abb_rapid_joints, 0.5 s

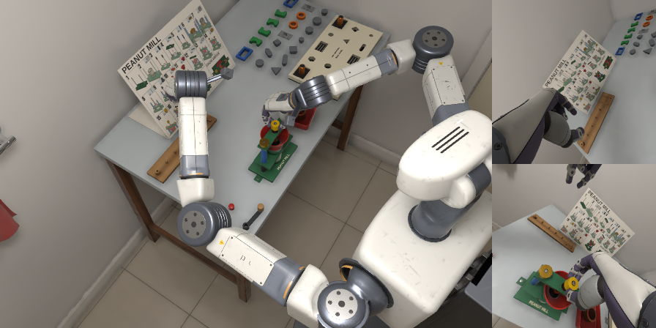R joints 98 47 -102 114 60 -63 65, 560 -141 197, 0 0 -100, 98 20 0, 19, tips 14 31 124, 24 64 125, 7 65 125, -10 43 56, -22 42 51. L joints 83 10 -55 61 51 -80 21, 729 38 301, 0 1 -100, -94 33 0, 15, tips 15 -25 125, 15 -68 125, 6 -43 74, -10 -40 66, -21 -40 59. Torso joints 741. Base. Camera 45 480 1268, 38 -36 -85, -71 -70 -2
T_ROB_R: MoveAbsJ [98.5,46.7,-102.0,113.9,59.7,-63.3,65.3], vmax, fine, tool0;
T_ROB_R: g_MoveTo 18.6;
T_ROB_R: Set_thumb [14.4,30.7,123.6];
T_ROB_R: Set_index [24.2,63.9,124.7];
T_ROB_R: Set_middle [6.5,64.5,124.7];
T_ROB_R: Set_ring [-10.3,42.8,55.7];
T_ROB_R: Set_little [-21.8,42.0,50.9];
T_ROB_L: MoveAbsJ [82.5,10.5,-54.7,60.8,50.9,-80.5,21.0], vmax, fine, tool0;
T_ROB_L: g_MoveTo 15.5;
T_ROB_L: Set_thumb [15.3,-25.4,124.6];
T_ROB_L: Set_index [15.3,-68.3,125.1];
T_ROB_L: Set_middle [6.3,-43.4,74.1];
T_ROB_L: Set_ring [-9.8,-39.9,66.1];
T_ROB_L: Set_little [-21.1,-39.5,59.0];
Set_torso [741.3];
Set_base [0.0,0.0,0.0];

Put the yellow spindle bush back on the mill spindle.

T_ROB_R: MoveAbsJ [97.9,46.5,-103.6,113.8,58.1,-62.0,66.5], vmax, fine, tool0;
T_ROB_R: g_MoveTo 3.5;
T_ROB_R: Set_thumb [16.4,45.7,119.6];
T_ROB_R: Set_index [22.9,56.4,122.1];
T_ROB_R: Set_middle [6.2,57.9,122.1];
T_ROB_R: Set_ring [-10.5,43.1,55.4];
T_ROB_R: Set_little [-21.0,41.1,51.5];
T_ROB_L: g_MoveTo 15.6;
T_ROB_L: Set_thumb [15.2,-25.5,124.6];
T_ROB_L: Set_index [14.7,-68.8,125.5];
T_ROB_L: Set_middle [6.3,-43.6,74.4];
T_ROB_L: Set_ring [-9.9,-40.0,65.6];
T_ROB_L: Set_little [-20.7,-39.5,59.1];
Set_base [-0.1,0.0,0.0];
